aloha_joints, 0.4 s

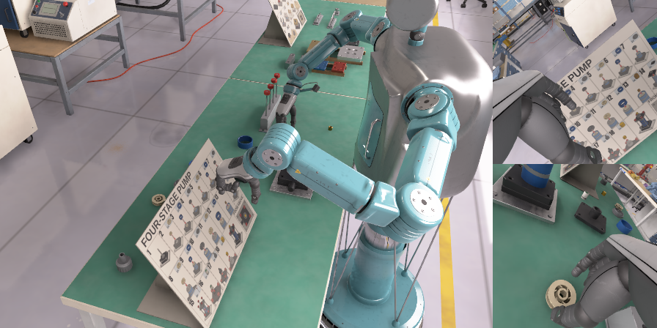R joints 38 77 -67 109 99 -32 -34, 358 -299 836, -13 12 -98, 65 76 0, 34, tips 15 13 124, 15 80 125, 6 44 74. L joints 64 70 -37 96 89 -76 2, 506 386 1108, -5 -13 -99, -94 34 0, 44, tips 15 -6 124, 15 -87 125, 6 -44 74. Torso joints 336. Base. Camera 457 1137 1783, 3 -79 -62, -100 -4 0
[1.123, 1.224, -0.650, 1.671, 1.545, -1.334, 0.041, 0.46, 0.015, -0.006, 0.124, 0.015, -0.087, 0.125, 0.006, -0.044, 0.074, 0.657, 1.351, -1.163, 1.910, 1.724, -0.553, -0.599, 0.35, 0.015, 0.013, 0.124, 0.015, 0.080, 0.125, 0.006, 0.044, 0.074, 0.336, 0.000, 0.000, 0.000]

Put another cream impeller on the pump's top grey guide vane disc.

[1.124, 1.223, -0.651, 1.671, 1.544, -1.334, 0.041, 0.46, 0.015, -0.006, 0.124, 0.015, -0.087, 0.125, 0.006, -0.043, 0.074, 0.624, 1.307, -1.173, 1.852, 1.728, -0.524, -0.648, 0.35, 0.015, 0.014, 0.124, 0.015, 0.079, 0.126, 0.006, 0.043, 0.074, 0.336, 0.000, 0.000, 0.000]
